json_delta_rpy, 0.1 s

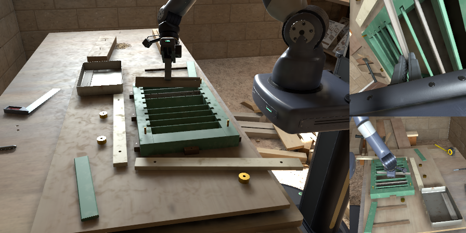R 445 -140 130, 11 63 -77, -14 -75 -64, 7. Base. Camera 564 835 520, -13 -87 -48, -99 15 0

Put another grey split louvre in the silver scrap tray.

{"arm": {"position": {"x": 18.6, "y": -16.8, "z": 1.5}, "rotation": {"roll": 0.1, "pitch": 0.4, "yaw": -5.1}, "grip": 0.00}}
